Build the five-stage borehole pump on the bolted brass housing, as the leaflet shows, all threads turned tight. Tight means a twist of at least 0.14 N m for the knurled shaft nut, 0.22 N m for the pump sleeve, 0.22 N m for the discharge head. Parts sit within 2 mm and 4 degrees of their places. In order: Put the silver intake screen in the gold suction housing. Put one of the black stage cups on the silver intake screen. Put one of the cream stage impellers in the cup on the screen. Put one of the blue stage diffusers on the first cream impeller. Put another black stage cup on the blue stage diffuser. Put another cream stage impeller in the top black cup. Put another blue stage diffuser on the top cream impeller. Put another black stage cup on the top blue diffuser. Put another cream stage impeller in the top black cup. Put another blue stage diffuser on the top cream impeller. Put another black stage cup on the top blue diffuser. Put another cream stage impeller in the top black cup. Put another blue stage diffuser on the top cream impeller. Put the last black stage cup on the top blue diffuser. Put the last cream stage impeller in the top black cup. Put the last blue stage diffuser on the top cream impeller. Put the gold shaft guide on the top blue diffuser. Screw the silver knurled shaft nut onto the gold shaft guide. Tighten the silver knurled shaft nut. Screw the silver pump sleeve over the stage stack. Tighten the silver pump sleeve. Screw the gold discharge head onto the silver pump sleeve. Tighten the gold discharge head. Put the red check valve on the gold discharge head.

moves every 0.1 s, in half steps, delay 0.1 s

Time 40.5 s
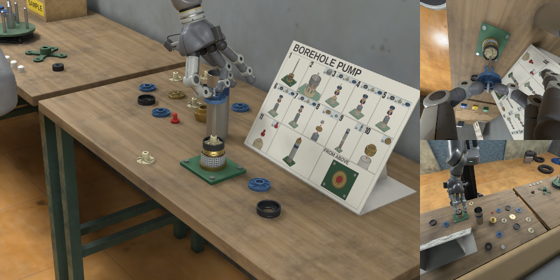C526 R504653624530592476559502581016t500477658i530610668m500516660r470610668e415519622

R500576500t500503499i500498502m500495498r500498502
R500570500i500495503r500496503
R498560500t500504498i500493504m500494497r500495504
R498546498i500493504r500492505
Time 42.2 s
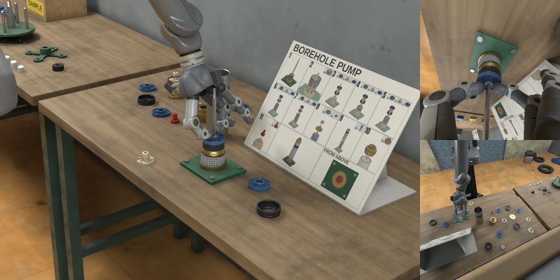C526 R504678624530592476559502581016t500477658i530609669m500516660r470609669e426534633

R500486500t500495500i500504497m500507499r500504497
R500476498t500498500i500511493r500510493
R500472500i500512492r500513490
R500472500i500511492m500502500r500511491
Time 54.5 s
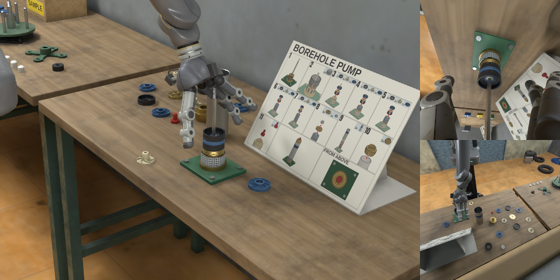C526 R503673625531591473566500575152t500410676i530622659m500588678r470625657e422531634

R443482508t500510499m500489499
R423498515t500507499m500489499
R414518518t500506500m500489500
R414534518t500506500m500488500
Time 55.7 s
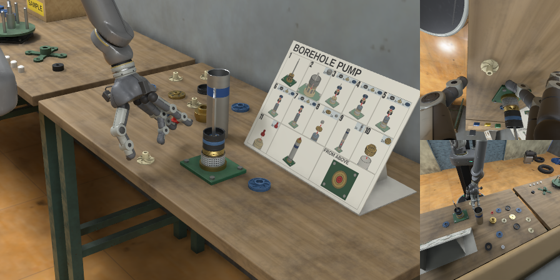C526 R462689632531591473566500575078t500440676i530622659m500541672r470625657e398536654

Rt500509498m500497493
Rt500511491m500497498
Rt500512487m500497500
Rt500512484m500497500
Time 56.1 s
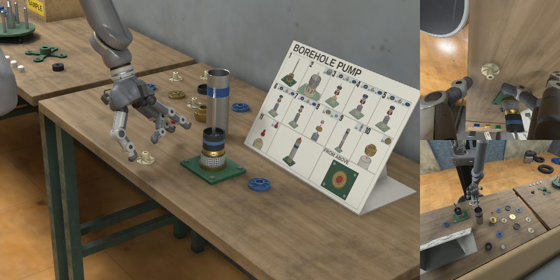C526 R462690632531591473566500575057t500452674i530622659m500533660r470625657e399538655

Rt500511488
Rt500503500i500502498m500497499r500499501
Rt500496504m500499500r500500499
Rt500499499i500503497r500500499
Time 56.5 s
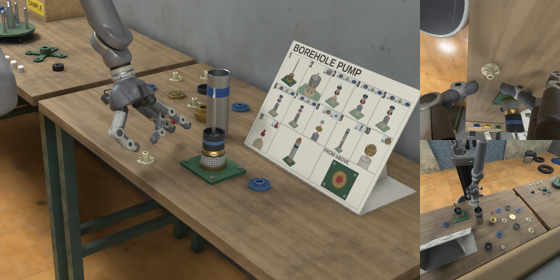C526 R462690632531591473566500575040t500466659i530622659m500529660r470625657e399537655

Rt500502496i500503497m500501500r500501499
Rt500504496m500501500
Rt500503499
hold
Rt500502500i500505496
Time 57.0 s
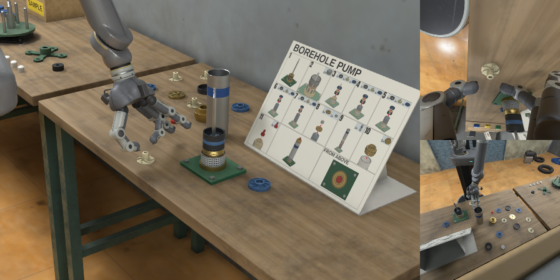C526 R462690632531591473566500575040t500467658i530621660m500529660r470625656e399537655

hold
hold
R500512500t500505500i500501499m500495500
R500524502
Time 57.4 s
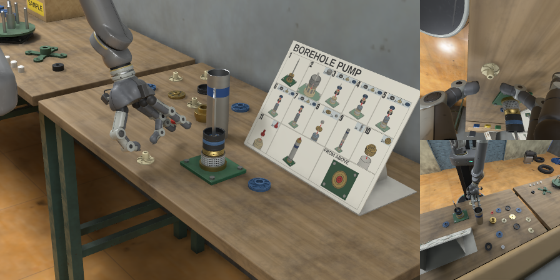C526 R462690632531591473566500575038t500468658i530625657m500529660r470625657e399537655

R500528502t500505500
R498524500t500504500m500495500
R500516500m500495500
R500510500t500503499m500495500
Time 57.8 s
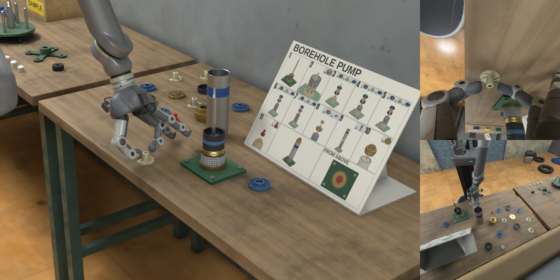C526 R462696632531591473566500575027t500473658i530625657m500523660r470625657e400542658

Rt500503499m500495500
Rt500504499m500495500
Rt500504500m500495500
Rt500504500m500495500
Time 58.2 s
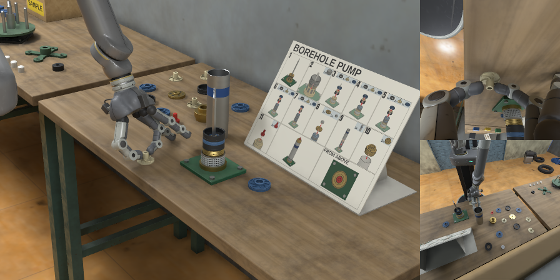C526 R462697632531591473566500575018t500476658i530625657m500517660r470625657e401544659

Rt500504500m500495500
Rt500501500m500499500
Rt500501499i500498502m500498498r500498502
Rt500502498i500494505m500495497r500493506
Ri500493506
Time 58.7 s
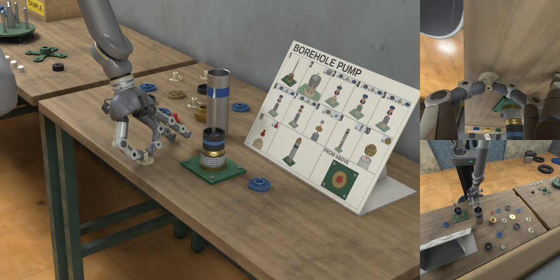C526 R462697632531591473566500575013t500478658i530625657m500515660r470625657e400544659

R500490500t500504499i500493506m500494498r500493506
R502476500i500492506r500492506
R512454496500502500500t500504499i500492506r500492506
R521434493i500492506r500492506
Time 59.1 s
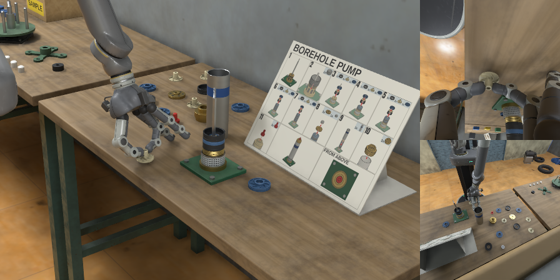C526 R462694633531591473566500575011t500479658i530617664m500514660r470617664e400541657

R535424487498506498500i500492505m500494497r500492505
R544420484495508497500
R550418485495508497500
R551416487497510496500i500495503r500495503
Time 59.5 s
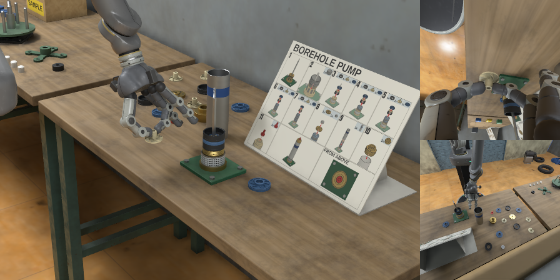C526 R469678630531590471568500573011t500479658i530606671m500514660r470606671e400529647

R549414489498510498500i500494503r500494503
R547414491498510500500
R552416493500508500500
R557422492500508502500i500496502r500496502
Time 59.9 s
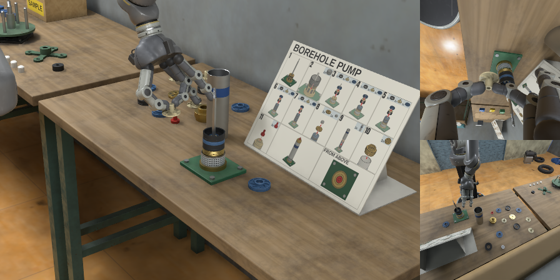C526 R480659628530590468574500568011t500479658i530600674m500514660r470600674e400519635

R565430489502508502500
R571440488502506502500
R569454487502504502500
R561468488502504502500
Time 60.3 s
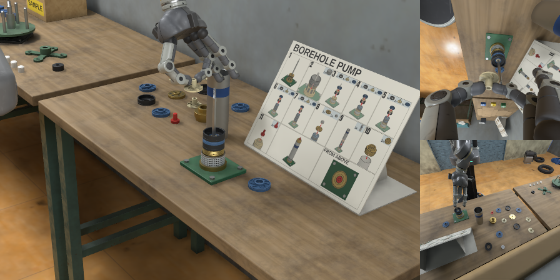C526 R494643626527591468577500564011t500479658i530597676m500514660r470597676e404516626

R543482490
R527492494500502500500
R512498498
hold
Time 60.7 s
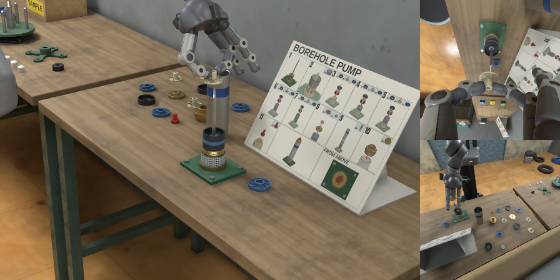C526 R504638623525591468578500562011t500479658i530597676m500514660r470596676e409517625

hold
hold
hold
R502508500
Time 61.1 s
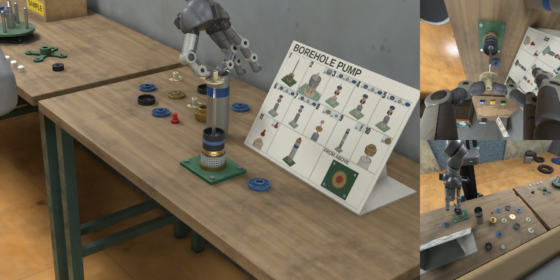C526 R504638623525591468579500562011t500479658i530596676m500514660r470596676e410518625

R502518502498498502500
R502526502
R500528502
R498528500
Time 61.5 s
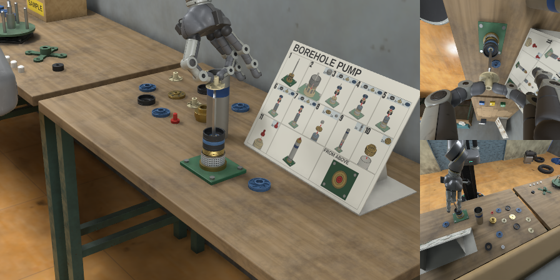C526 R505643624524591467578502562011t500479658i530596676m500514660r470596676e411519626

R500528500
R500528500
R500530500
R500540498
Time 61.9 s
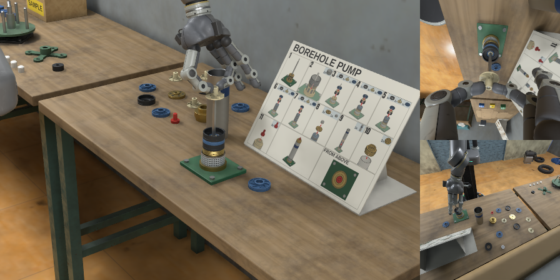C526 R505649624524591467578502562011t500479658i530596676m500514660r470596676e414522629

R500550500
R500566500
R500574500
R500568500
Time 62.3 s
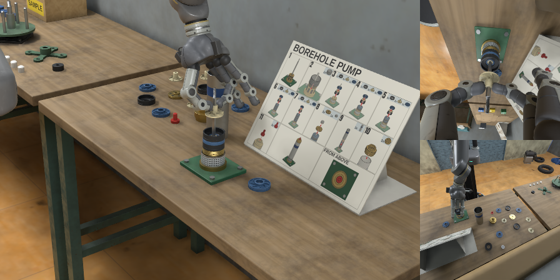C526 R505662624524591467578502562011t500479658i530596676m500514660r470596676e418528633

R500554500
R500536498
R500524498500500500500
R500512500
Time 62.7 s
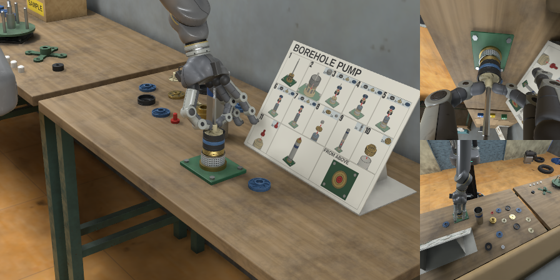C526 R505673624524591467578502562011t500479658i530596676m500514660r470596676e423535637

hold
hold
hold
hold
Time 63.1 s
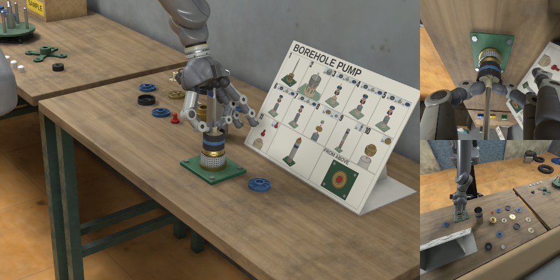C526 R505674624524591467578502562011t500479658i530596676m500514660r470596676e424536638

Rt500502499m500497499
R500498498502500500500t500501500m500499500
R500496498502500498500t500498500m500501500
R500494500502500498500t500497500m500503500
R500488500t500495499m500504499
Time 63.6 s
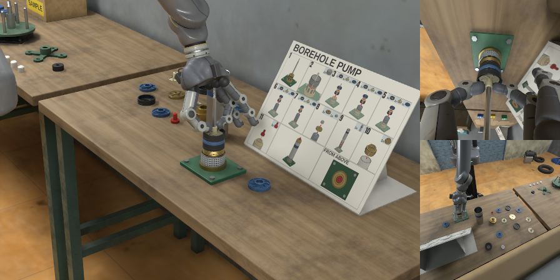C526 R505673624525591468578501562014t500478658i530596676m500515661r470596676e423535637

R498478500500498500500t500492500i500508496m500510499r500508496
R495452505500496500500t500489501i500517490m500514500r500517490
R489426512500494500500t500492501i500517490r500517490e461454479
R483412523502490502500i500515490r500515490e450448477
